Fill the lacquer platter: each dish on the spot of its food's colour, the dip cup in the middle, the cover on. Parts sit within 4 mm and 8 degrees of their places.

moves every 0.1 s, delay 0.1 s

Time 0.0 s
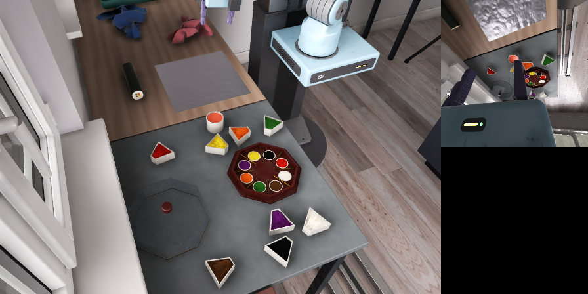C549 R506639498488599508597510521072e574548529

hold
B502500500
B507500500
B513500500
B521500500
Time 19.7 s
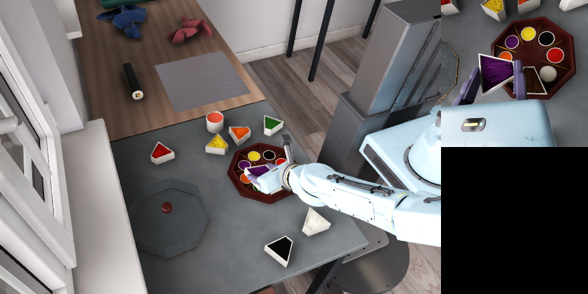C549 R533694402461558572588499548057e600618316

R497499512500518500500
R496500512500518501500
R496500511500518500500e485516505
R496500511500518500500e483517507
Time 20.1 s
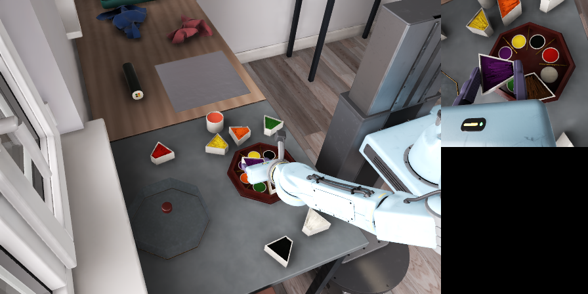C549 R532694407482558580598499522057e593624319

R496500512500519500500e480514511
R496500512500518500500e479511514
R495501511500518500500e479510515
R495502511500518500500
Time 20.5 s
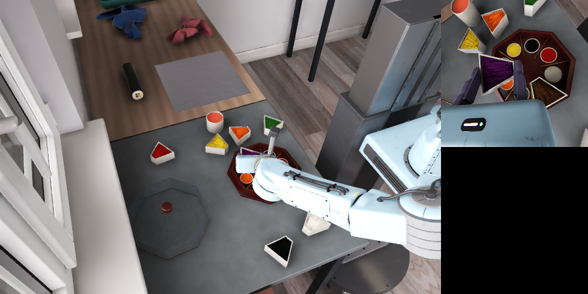C549 R530694412505558581600499494057e585629324

R495503510500518500500
R496505507500516500500
R497505504500512500500
R498504503500507500500
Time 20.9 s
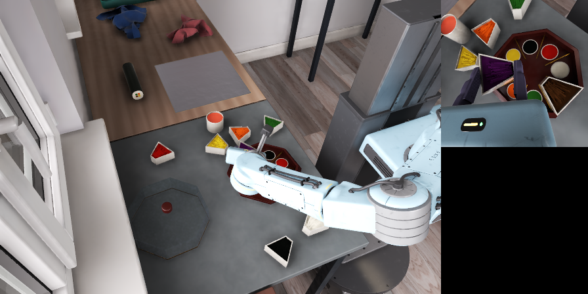C549 R528696415524558578596499471057e576633332

R499503501500503500500
R500502500
R500501500
hold
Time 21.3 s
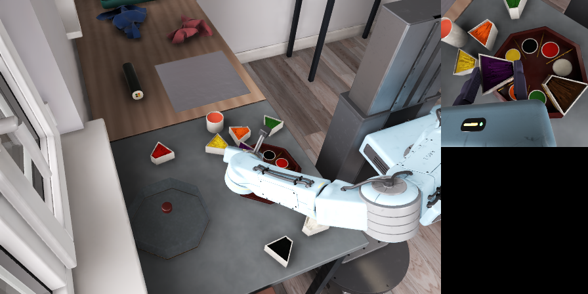C549 R528697415527558577595499468057e575634333

R500500500
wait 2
R501502499500501500500
R502505499500502500500
R502510499
R501513500
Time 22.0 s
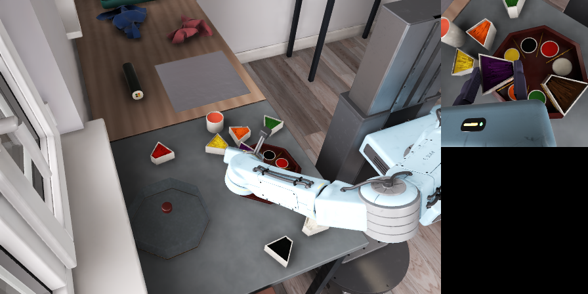C549 R528698415528558577594499467057e575636333

R500514500
R499515500
R499513500
R499509500e499510500
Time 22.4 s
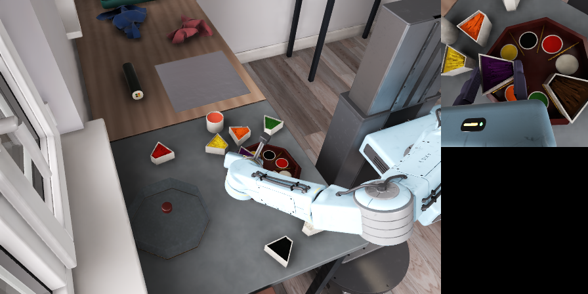C549 R528705415528558577594499466057e574640333

R500505500
R500503500
hold
hold
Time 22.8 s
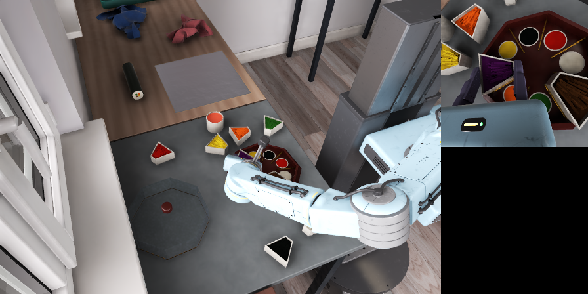C549 R528706415528558577594499466057e574642333

R500501500500500500510
hold
hold
hold
hold
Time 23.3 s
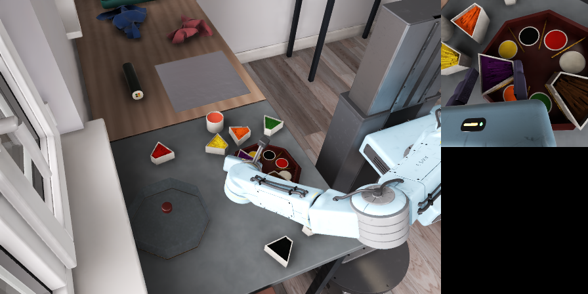C549 R528707415528557577594499466067e574642333

R500499500
hold
hold
hold
R502496500
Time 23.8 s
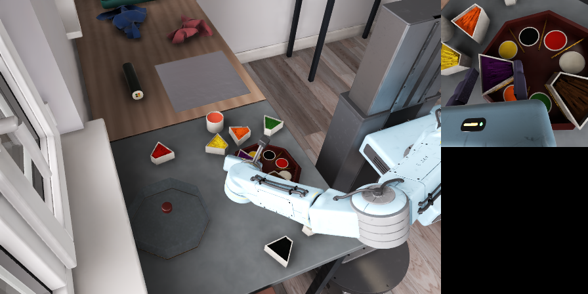C549 R528706415528557577594499466067e574642333

R503491499
R501485499
R498482500500498500500
R492483503500493500500
